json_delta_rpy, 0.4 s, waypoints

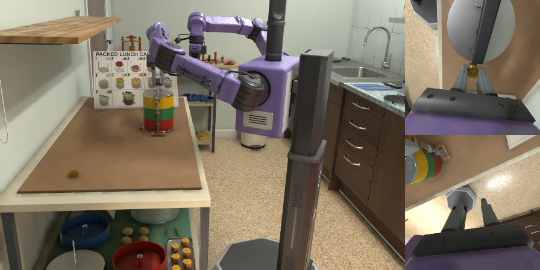R 437 -147 232, 0 1 -100, 29 -96 -1, 39. L 548 -5 190, 0 0 -100, 86 51 0, 25. Base. Camera -309 1432 536, 38 -86 -33, -91 -41 2

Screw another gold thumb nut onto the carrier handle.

{"right": {"position": {"x": 0.2, "y": 0.8, "z": -0.2}}, "left": {"position": {"x": 0.0, "y": 0.0, "z": 2.0}, "rotation": {"roll": 0.4, "pitch": 0.0, "yaw": 0.1}, "grip": 0.42}}
